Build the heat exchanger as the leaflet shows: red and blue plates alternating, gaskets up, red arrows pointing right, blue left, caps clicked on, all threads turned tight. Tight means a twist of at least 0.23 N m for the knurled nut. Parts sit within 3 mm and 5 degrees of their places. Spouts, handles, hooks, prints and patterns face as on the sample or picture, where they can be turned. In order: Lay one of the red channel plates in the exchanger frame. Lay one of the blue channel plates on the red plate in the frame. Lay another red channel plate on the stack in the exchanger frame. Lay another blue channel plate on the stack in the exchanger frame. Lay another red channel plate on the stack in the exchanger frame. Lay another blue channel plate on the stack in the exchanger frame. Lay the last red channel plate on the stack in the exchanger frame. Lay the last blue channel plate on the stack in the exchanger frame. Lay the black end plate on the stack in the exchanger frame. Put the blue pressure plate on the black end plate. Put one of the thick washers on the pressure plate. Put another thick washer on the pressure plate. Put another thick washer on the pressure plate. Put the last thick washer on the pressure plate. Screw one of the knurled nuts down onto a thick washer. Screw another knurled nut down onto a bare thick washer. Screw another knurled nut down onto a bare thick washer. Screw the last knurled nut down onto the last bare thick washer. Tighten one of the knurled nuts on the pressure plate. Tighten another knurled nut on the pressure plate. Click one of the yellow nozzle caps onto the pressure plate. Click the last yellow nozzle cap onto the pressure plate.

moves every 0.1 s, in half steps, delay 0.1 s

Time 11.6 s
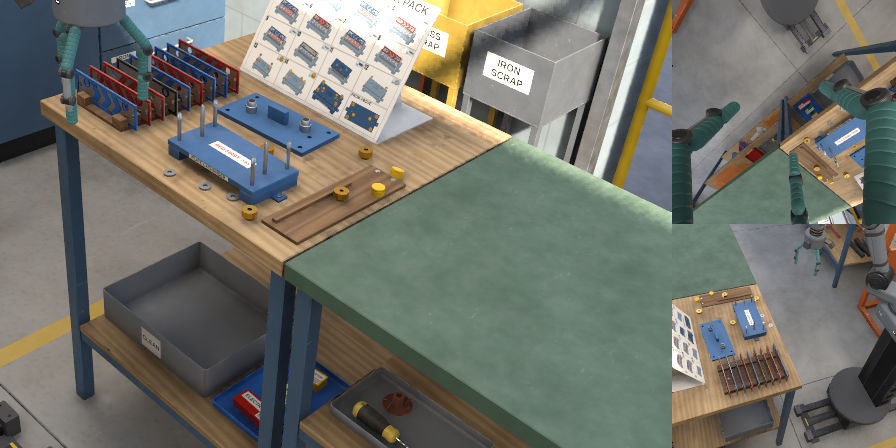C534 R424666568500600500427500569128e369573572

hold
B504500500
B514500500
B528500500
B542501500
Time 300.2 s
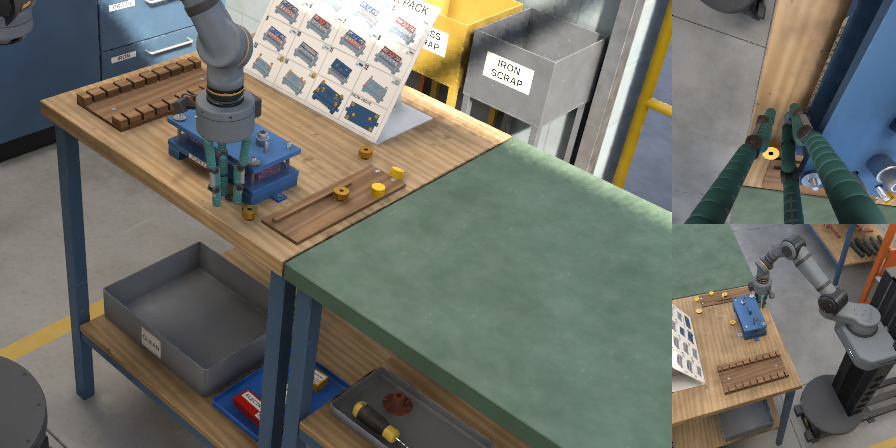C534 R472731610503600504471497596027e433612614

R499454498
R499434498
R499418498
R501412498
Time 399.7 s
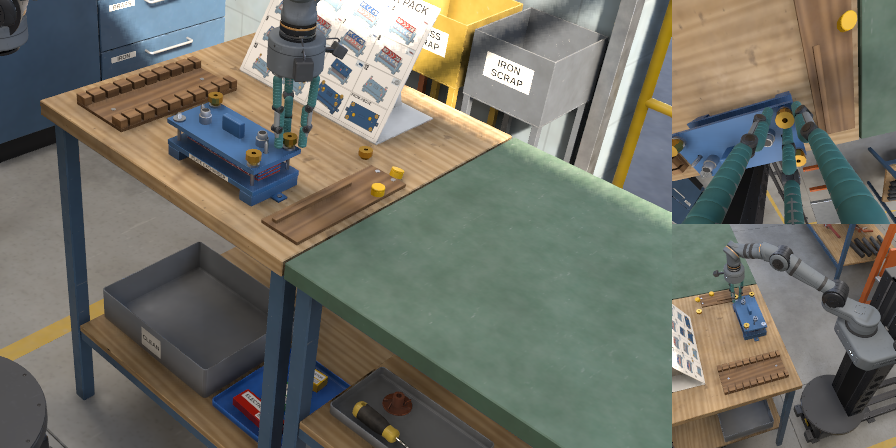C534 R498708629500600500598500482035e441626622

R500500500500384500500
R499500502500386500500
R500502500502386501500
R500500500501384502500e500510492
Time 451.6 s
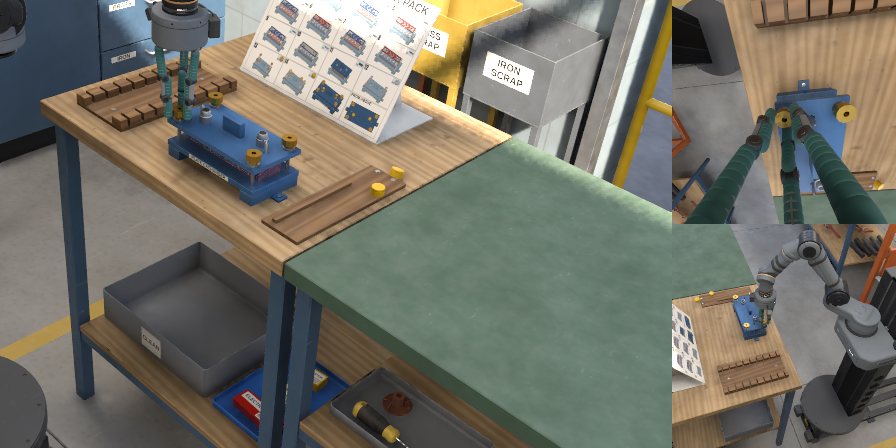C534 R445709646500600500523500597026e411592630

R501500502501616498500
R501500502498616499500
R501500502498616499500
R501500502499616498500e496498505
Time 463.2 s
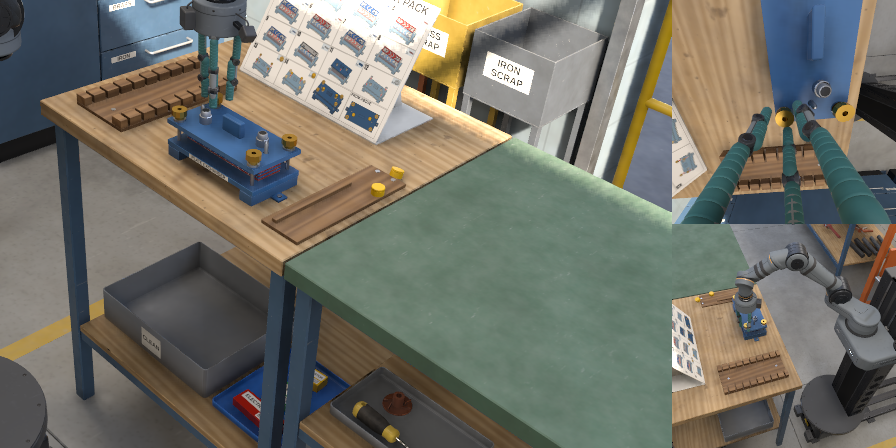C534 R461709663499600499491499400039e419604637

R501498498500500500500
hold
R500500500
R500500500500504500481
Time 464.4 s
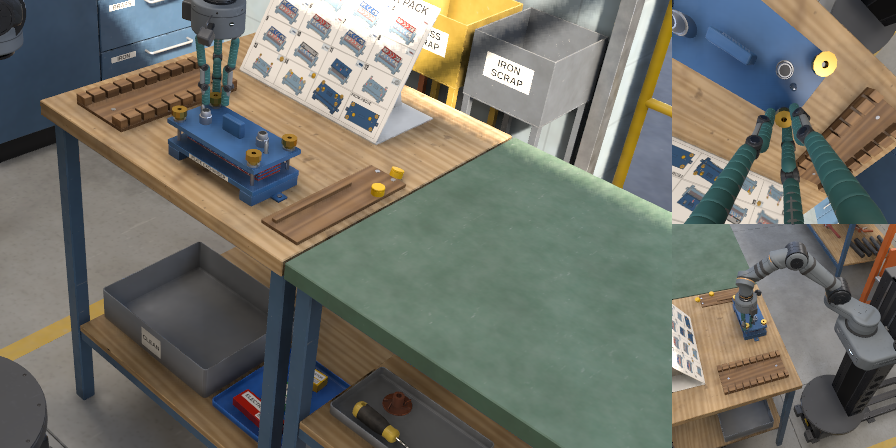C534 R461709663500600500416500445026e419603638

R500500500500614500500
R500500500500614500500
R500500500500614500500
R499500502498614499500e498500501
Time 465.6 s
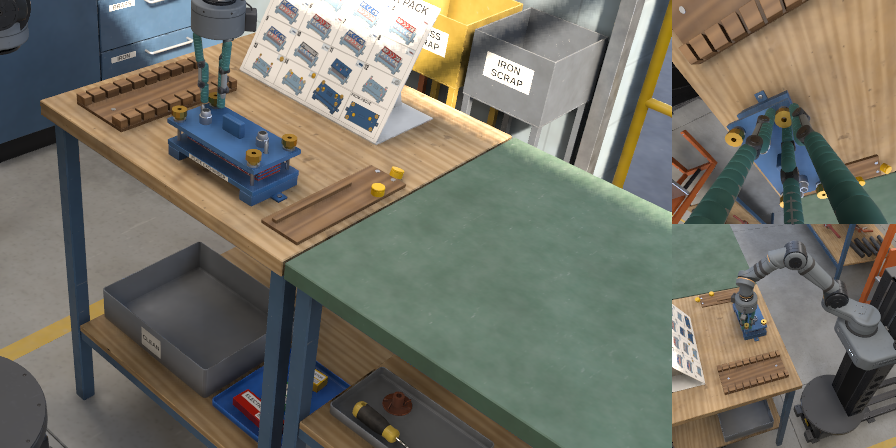C534 R461709663500600500552500585026e419601640

R501500502498612499500
R501500502498614499500
R501500502498614499500
R501500502498614499500e499500504
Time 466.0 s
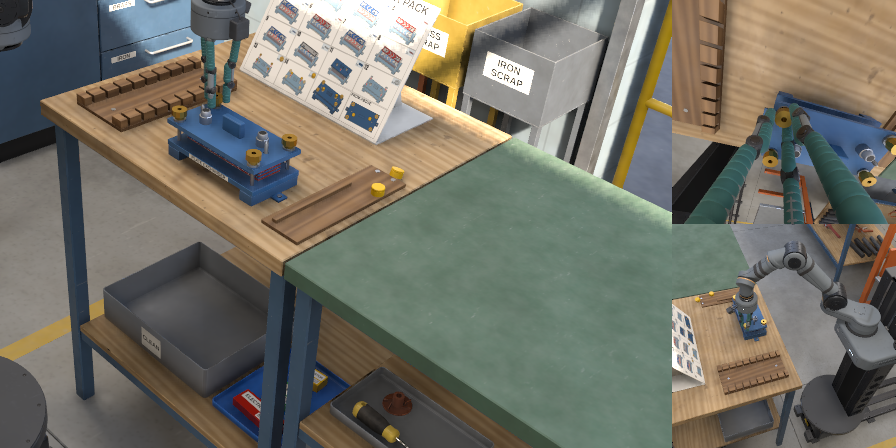C534 R461709663500600500596500527026e419600642

R501500502498614499500
R501500502498610499500
R501500502498590499500
R502500501498564499500
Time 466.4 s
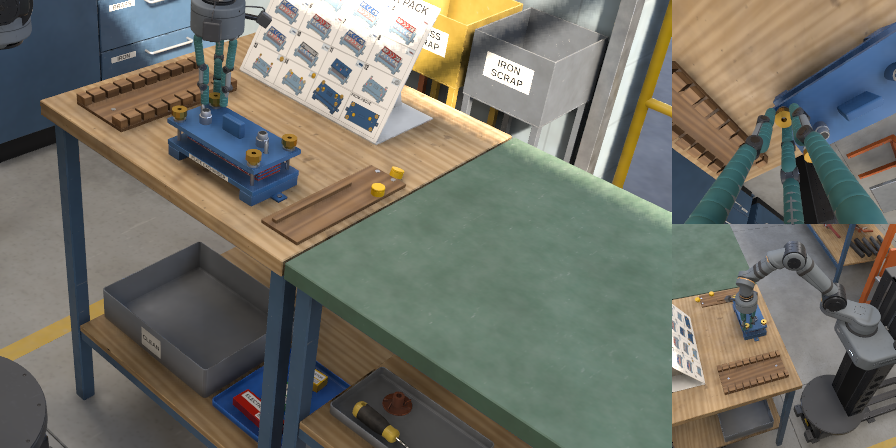C534 R461709663500600500583500444026e419599643

R502500501500534500500
hold
hold
R502500501500476500510
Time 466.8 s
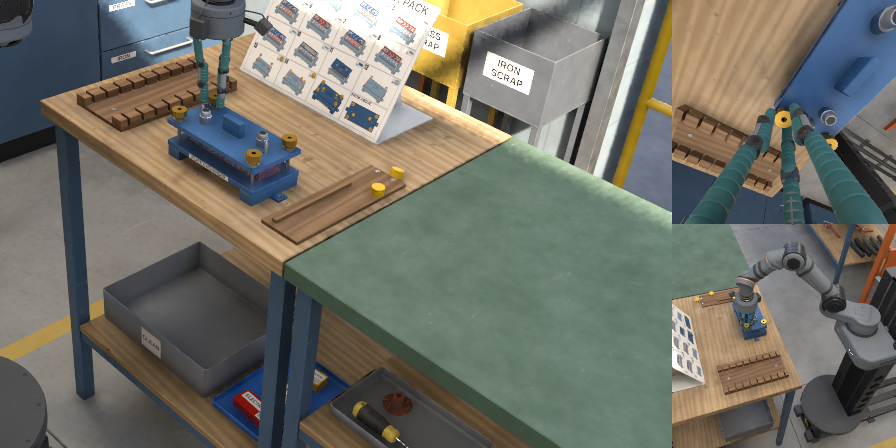C534 R461709663500600500554500416026e419599644

R502500501500448500509
R502500501500418500500
R500500500500398500500
R498500499500390500500
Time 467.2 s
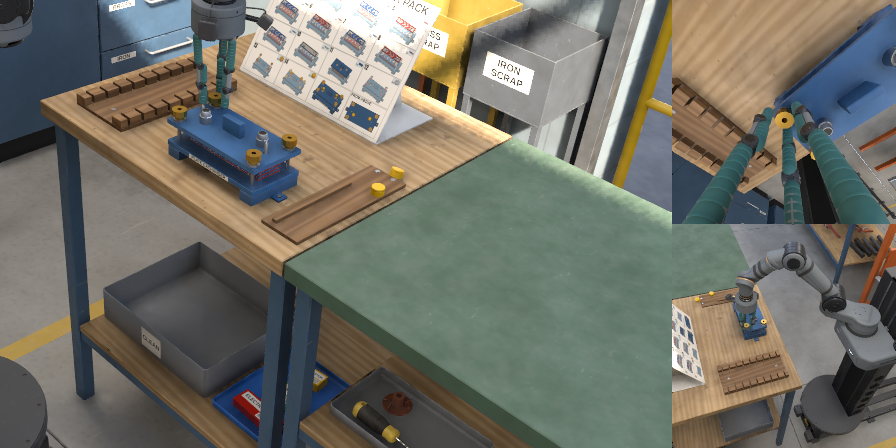C534 R461709663500600500581500441035e419599644

R498500499500386500500
R501500498500386500500
R500500500500386500500
R500500500500386500500
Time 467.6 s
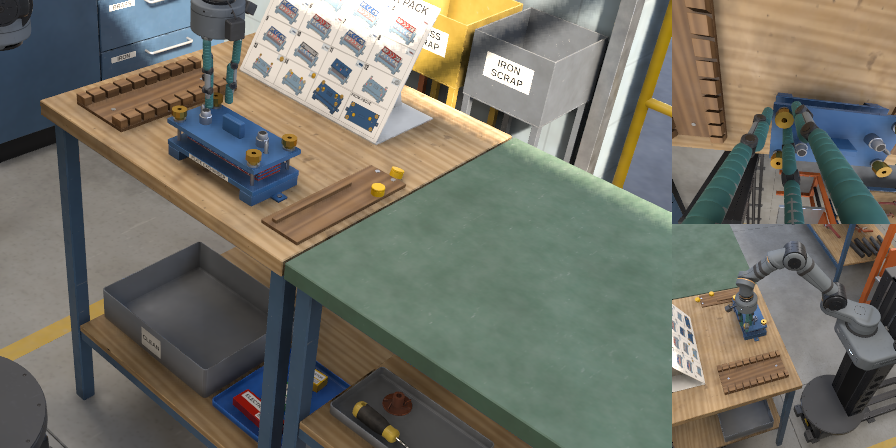C534 R461709663500600500598500522035e419600642

R500500500500386500500e502508488
R500500500499388502500
R501500498499388502500
R499500502500386500500
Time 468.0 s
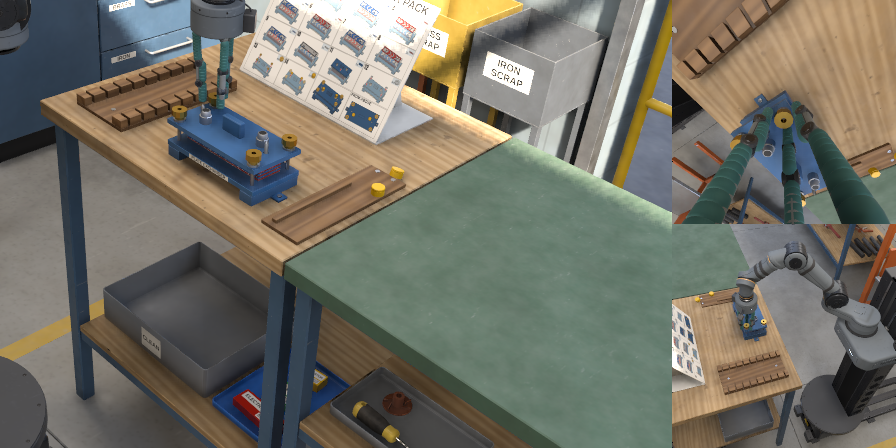C534 R461709663500600500547500589035e419601640

R500500500500386500500
R500500500499388502500
R500500500501388502500
R500500500502386501500
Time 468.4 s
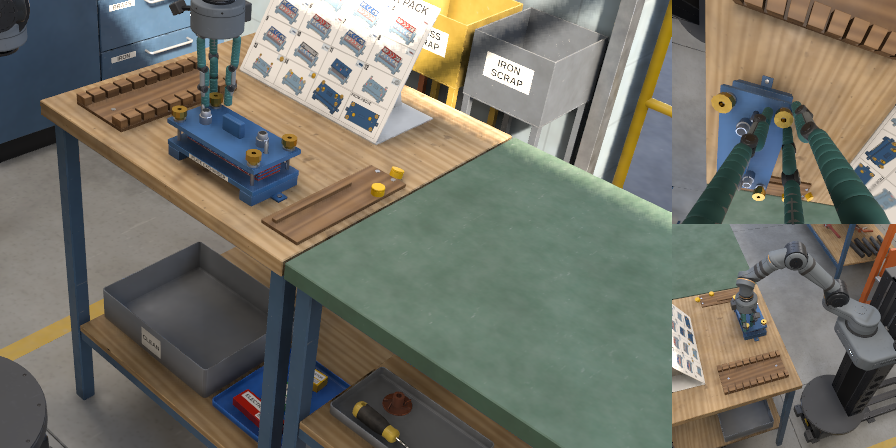C534 R461709663500600500463500593035e419602640

R500500500500386500500
R500500500500386500500
R500500500499388502500
R500500500499388502500
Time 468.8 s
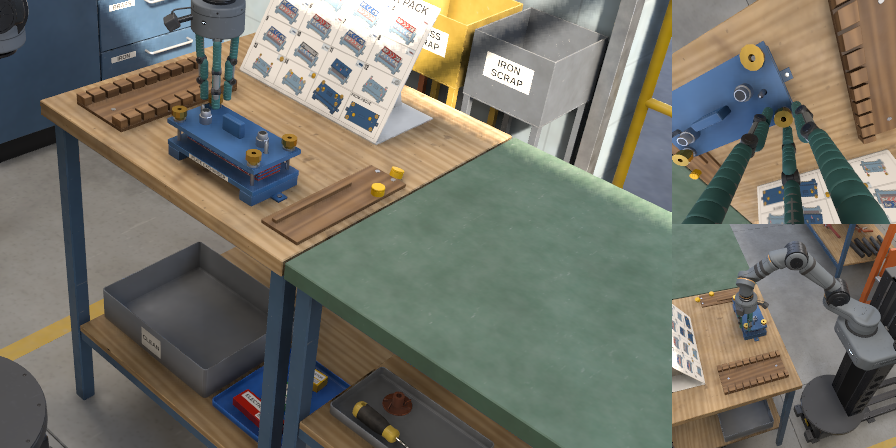C534 R461709663500600500409500542035e419602639

R500500500500386500500
R500500500500386500500e498508491
R500500500500390500500
R501500498500410500500
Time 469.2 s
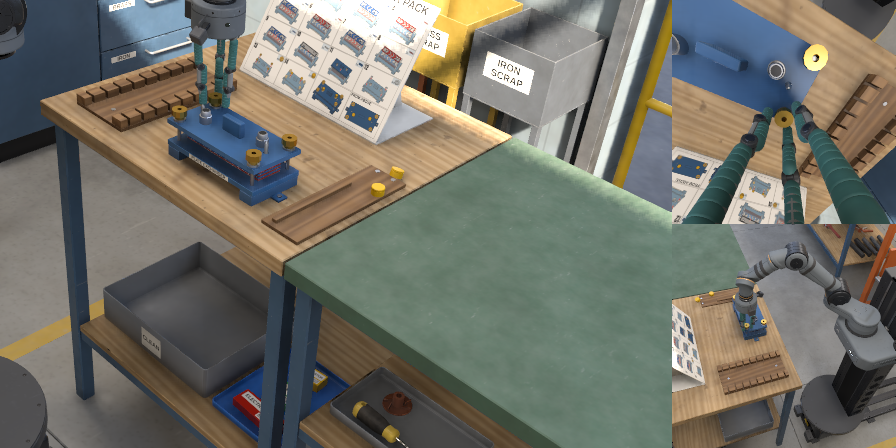C534 R461709663500600500409500459035e419603638

R500502500500440500485
R499502502500490500500
R500500500500536500500
R501498498500574500500
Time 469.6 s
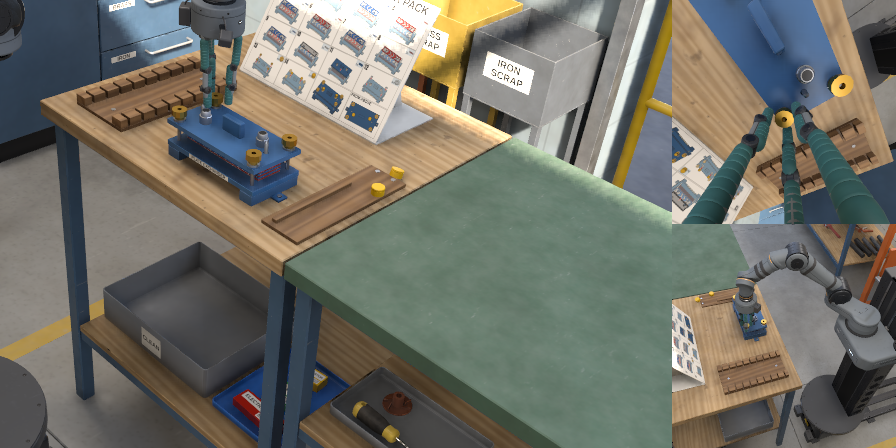C534 R461709663500600500445500416034e419604637

R501498502500600500500
R502498501500608500500
R502498501501608498500
R502498501501610498490
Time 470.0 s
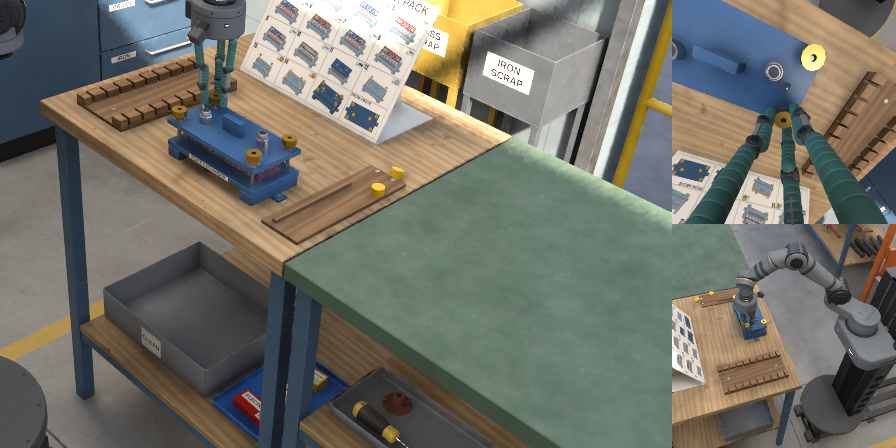C534 R461709663499600500404499471027e420603638

R502498501500610500500
R502498501500610500500
R502498501501610498500
R502498501498608499500e498502499
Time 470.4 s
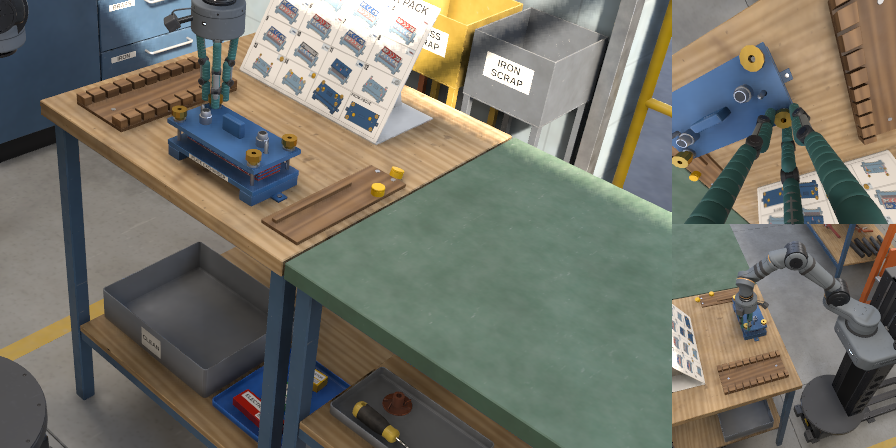C534 R461709663499600500414499552026e420602639

R500498500498608499500
R500498500501610498500
R500498500501610498500
R500498500501608498500
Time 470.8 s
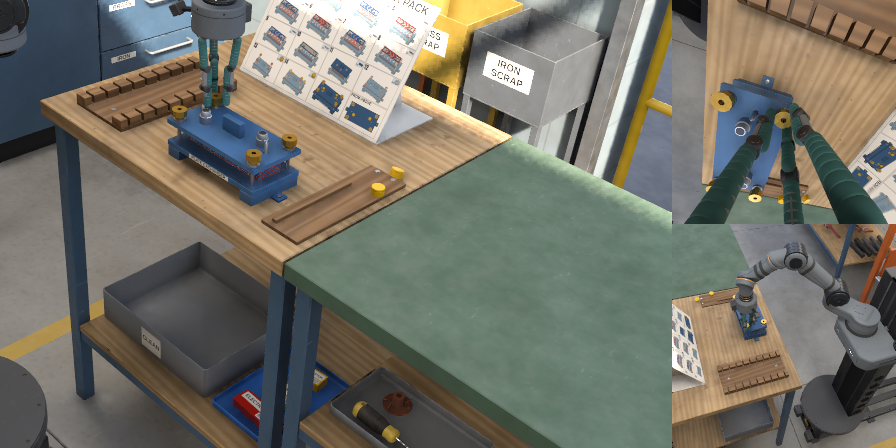C534 R461709663499600500470500595026e420602639

R500498500499608498500
R500498500499610498500
R500498500501610498500
R500498500500610500500
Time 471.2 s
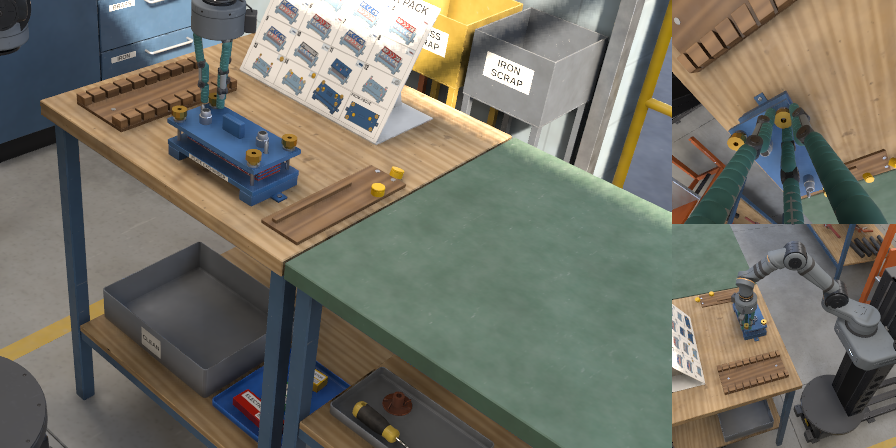C534 R461710663500600500550500587026e420601640

R498498499500614500500
R501498504499620498500
R501498502498624499490
R501498498500624500490
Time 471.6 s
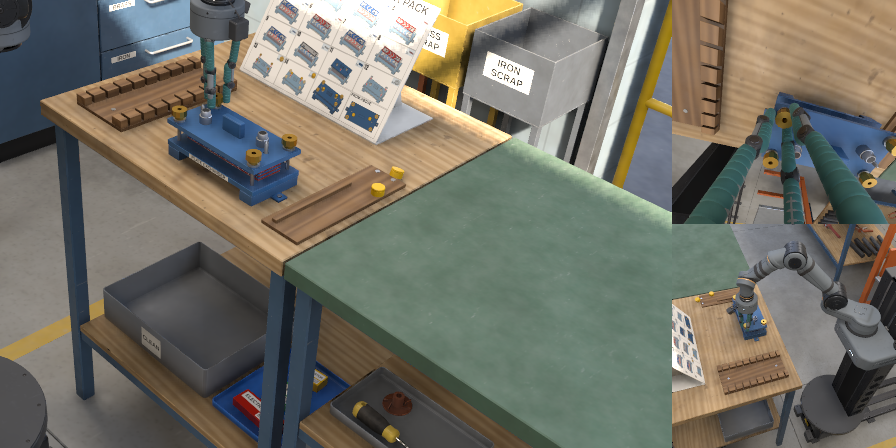C534 R461709663500600501596499527027e419600642

R498498501502618501492
R501498502499598498500
R500498500498574499500e500500500
R499498498500544500500
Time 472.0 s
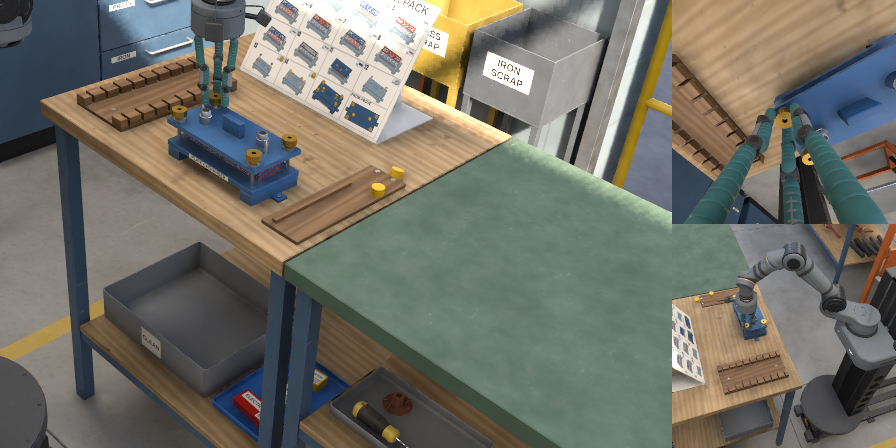C534 R461709664500600500583499444028e419599644

hold
hold
hold
R499498502502504501490
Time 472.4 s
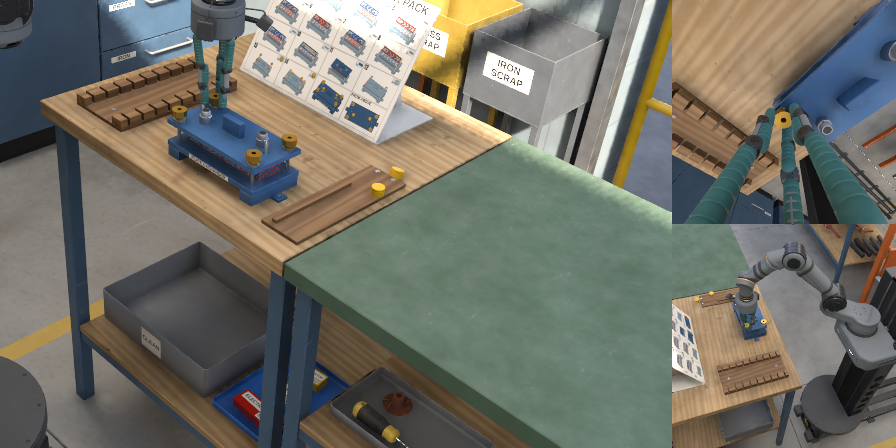C534 R461710663500600499572499430026e419600643

hold
hold
R499498502500516500500
R499498502500526500500
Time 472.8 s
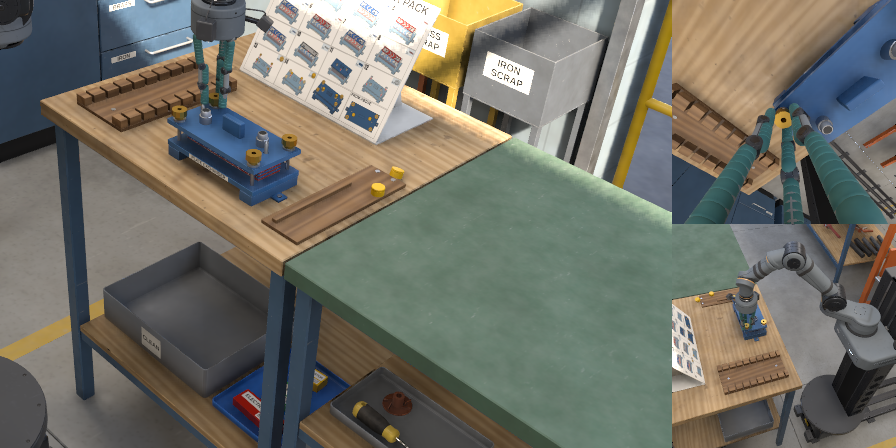C534 R461710663500600500571500430026e419600643

R499498502500522500500
hold
hold
R501498502500518500500
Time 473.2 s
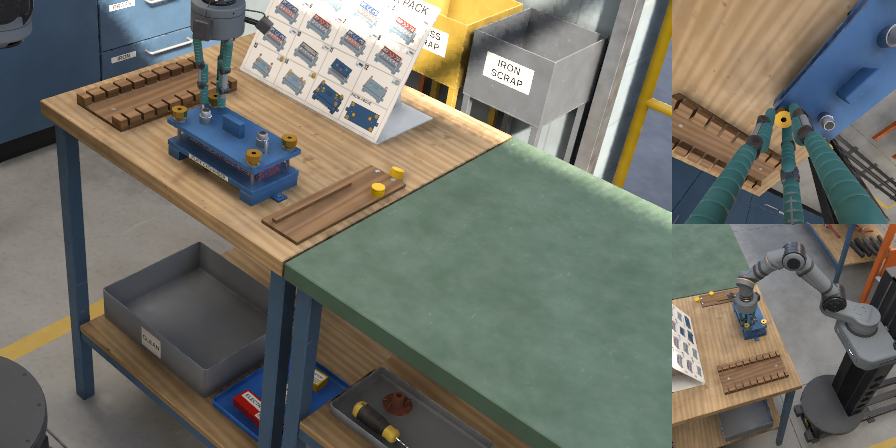C534 R461710663500600500564500423026e419600644

R501498502500526500500
R502498501501522498500
hold
R502498501
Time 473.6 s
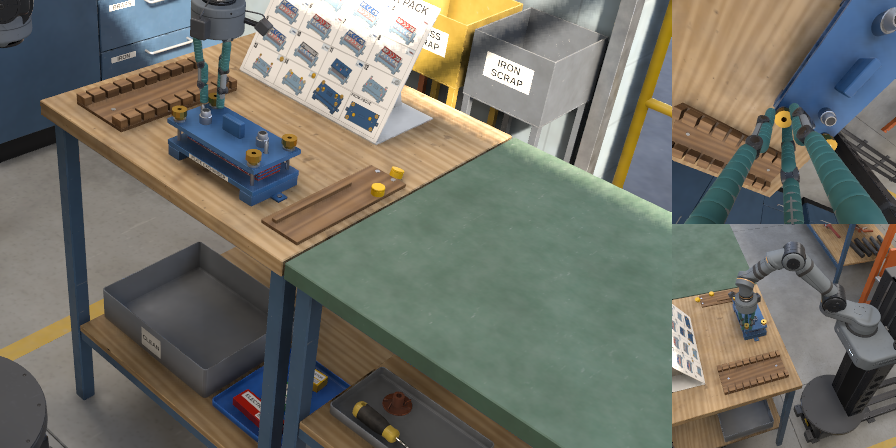C534 R460709663500600500555500417026e419599644

R502498501500504500500
hold
hold
R502498501500514500500
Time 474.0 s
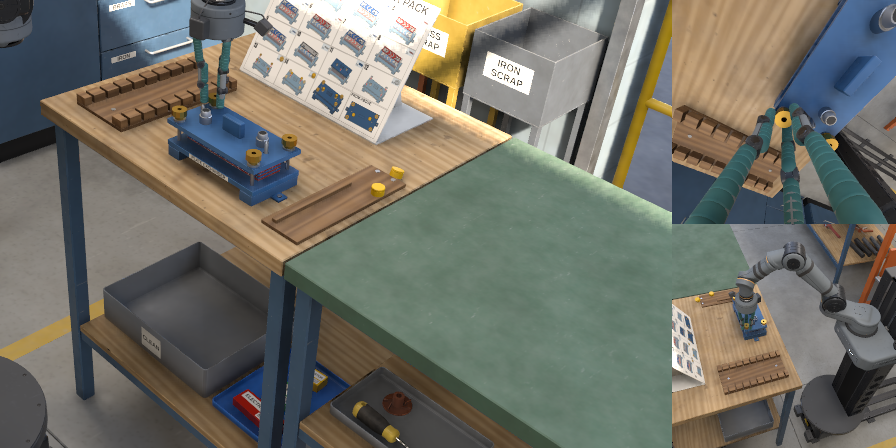C534 R461710663500600500554500416026e419599644

R502498501500524500500
R502498501500522500500
hold
hold
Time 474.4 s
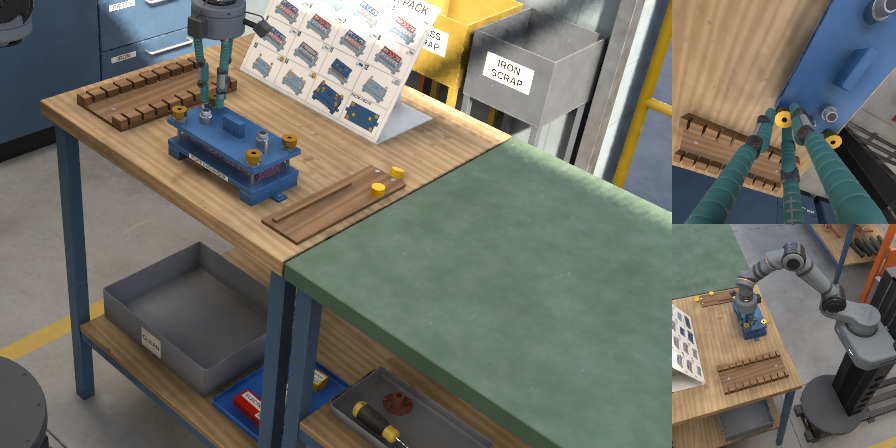C534 R461709663500600500546500411026e419600644

R500498500500506500510
R500498500500504500509
hold
hold
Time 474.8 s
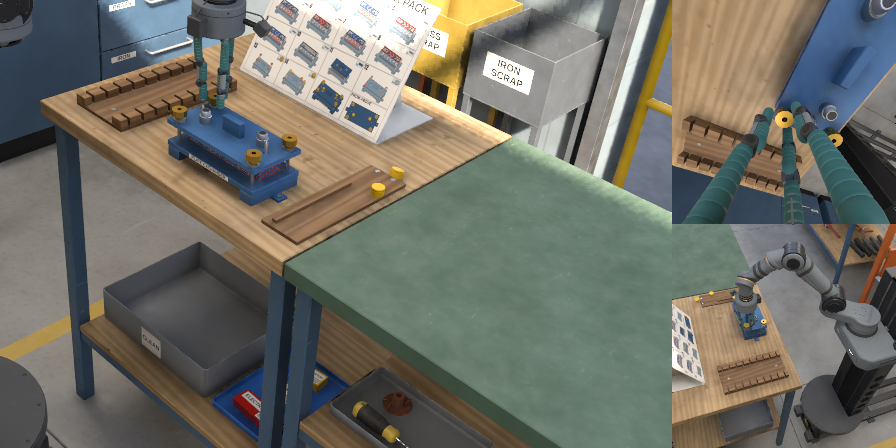C534 R461709663500600500544500410036e419599644

hold
hold
R500492500
R500478500500498500500
R503462497501488498500
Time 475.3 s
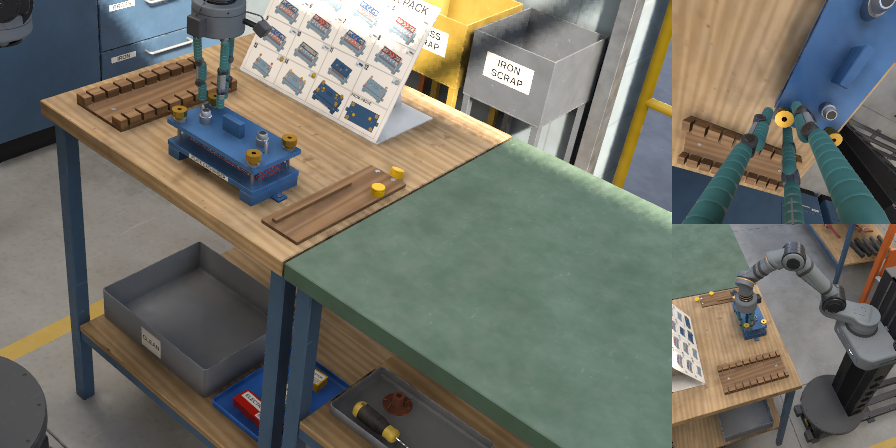C534 R461709663499600500543500410035e419599644

R507450492500476500500
R518446482500458500500
R531450474500442500504
R543464461499432502500
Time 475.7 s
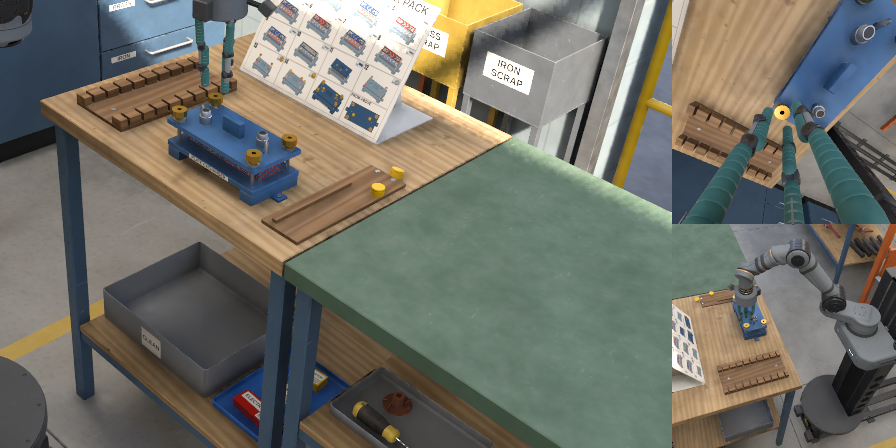C534 R463698661501600500559500420035e416596641

R553476449499424502500
R560484445500420500500
R561484443500420500500
R561484443500420500500
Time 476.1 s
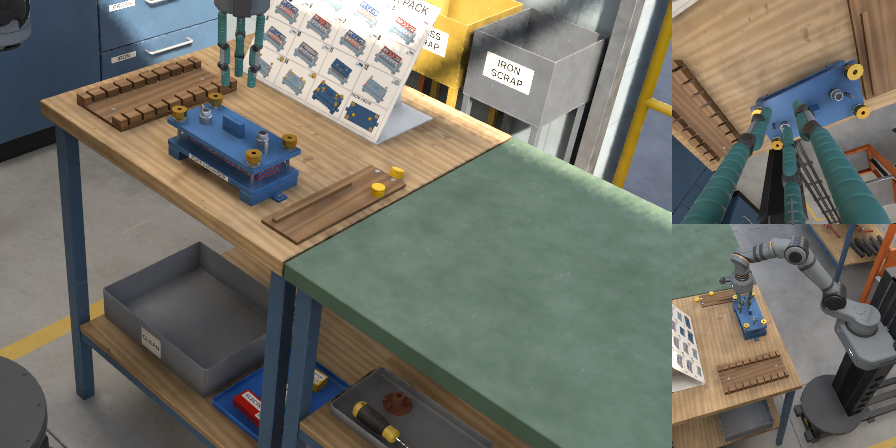C534 R474692652500600500593500463039e421599634

R560484445500420500500
R560484445500420500500
R560486445500420500500
R555496450501418498500
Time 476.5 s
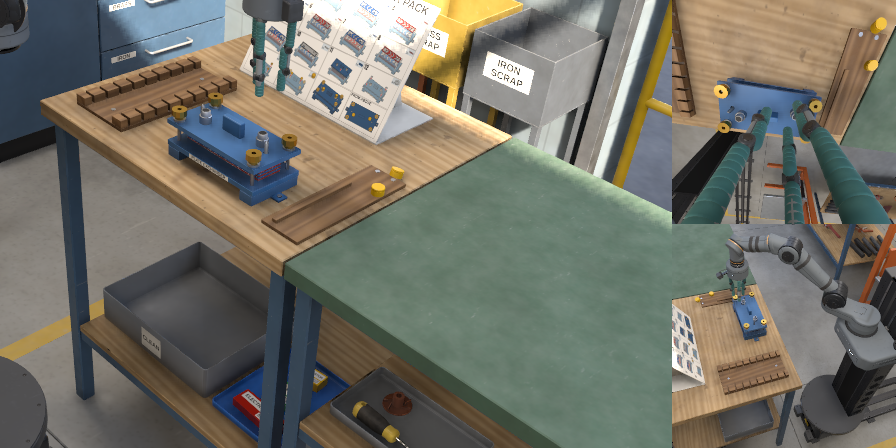C534 R485688641499600500599501516039e431608628

R546512458501418498500
R532536470500420500500
R522556484500422500500
R513570491501428498500
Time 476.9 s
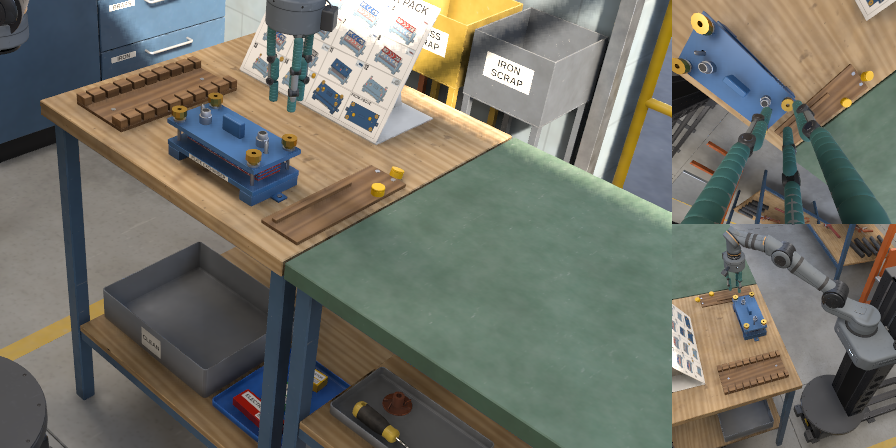C534 R497691630499600501566500575039e439621623

R505572497501438498500
R500560500501456498500
R499544502501472498500
R499526502500486500500e502514494
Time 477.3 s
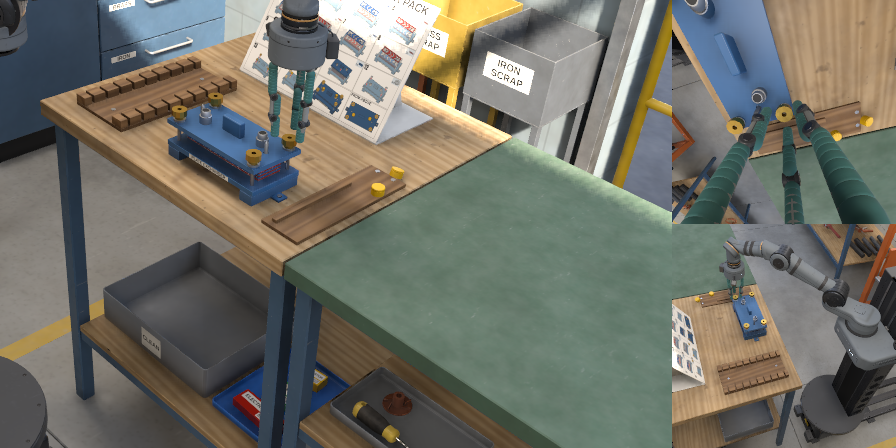C534 R498705629500600501526500597039e441625622

R500512500
hold
hold
hold
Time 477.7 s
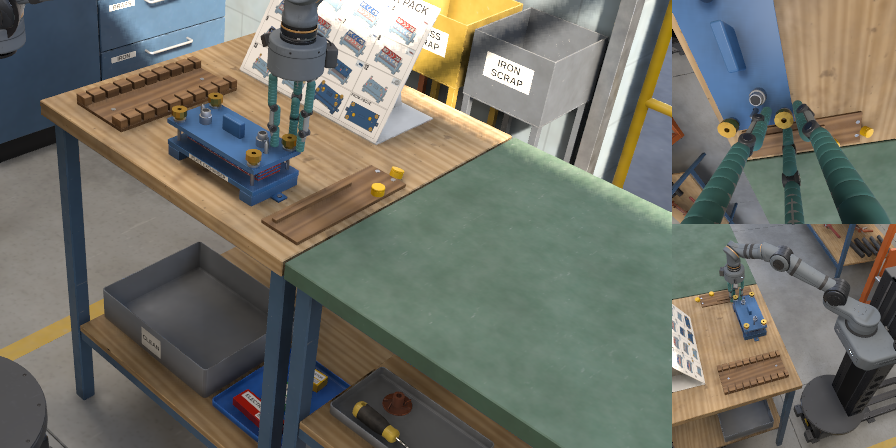C534 R498709629500600500520500598039e441627621

hold
R500500500500522500481
R500500500500546500500
R501500502498570499500
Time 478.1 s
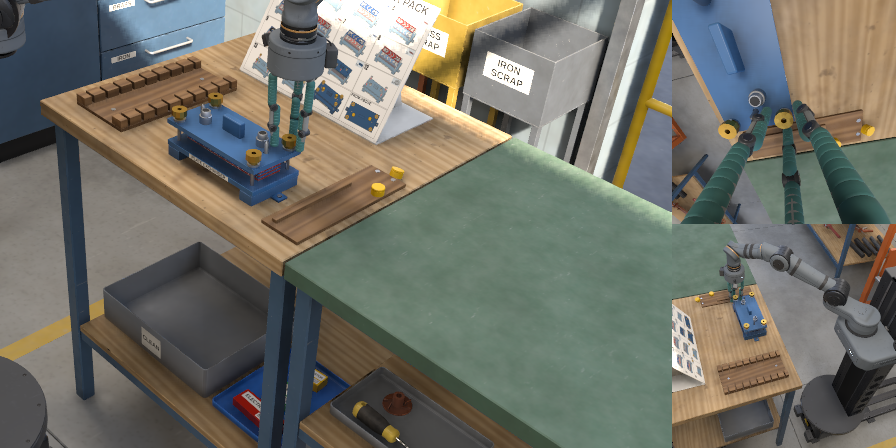C534 R498709629500600501522500597039e441627621

R501500502498588499500
R501500502501596498500
R499500502501598498500
R499500504500600500500
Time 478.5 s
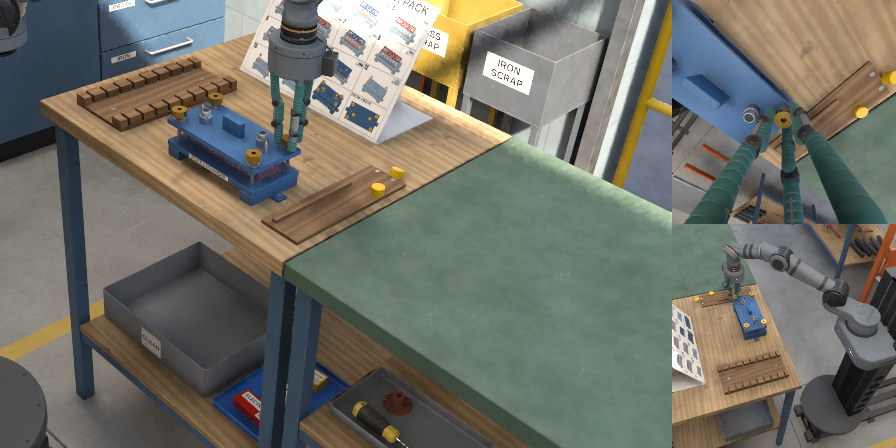C534 R498709629500600500577500563027e441626622

R501500504500596500490
R501500502501582498500
R500500500501562498500
R497500503502538501500
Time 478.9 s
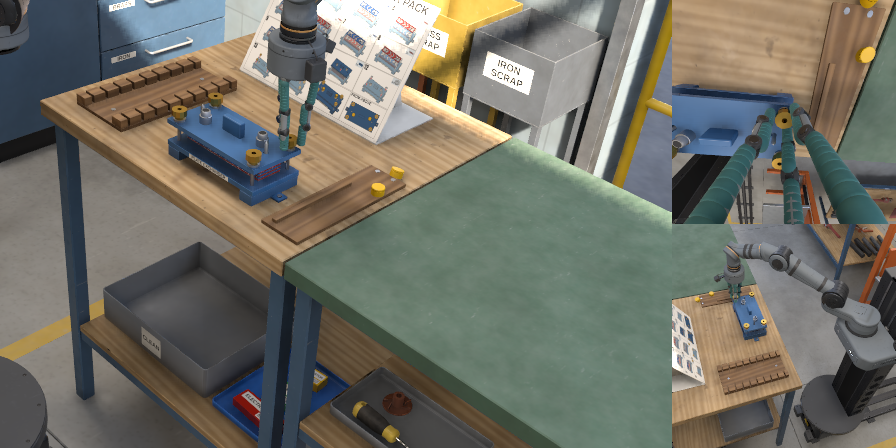C534 R499709629501600499600499503027e441625623

hold
hold
R500500500500500500500
hold
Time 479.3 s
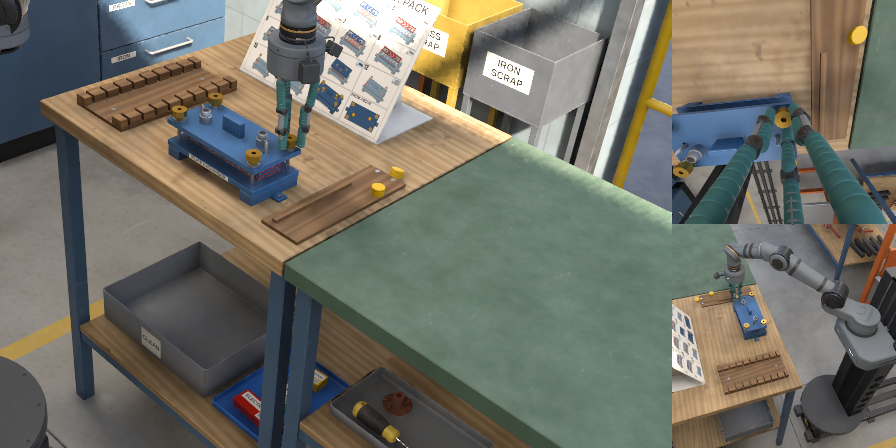C534 R498709629501600500599499488026e441625623

hold
hold
R500500500500498500510
R500500500500498500509
hold
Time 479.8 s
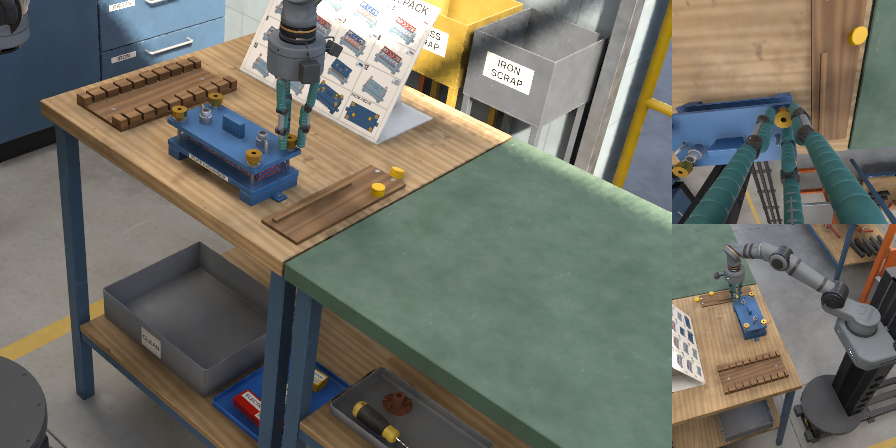C534 R499709629501600500599499489029e441625623

hold
R500500500
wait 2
R499488502500504500500
R501476502501506498500
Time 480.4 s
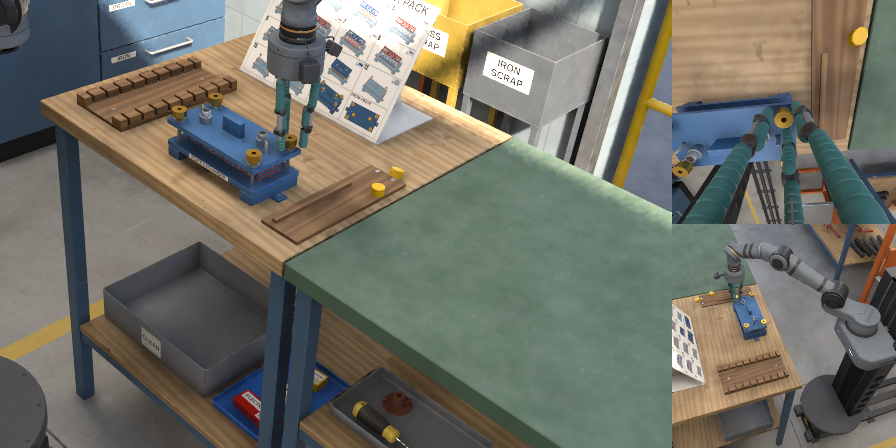C534 R498709629501600500599499490035e441625623

R508462502500502494500
R517458499500498487500
R539472497501494477500
R561498491501492469506
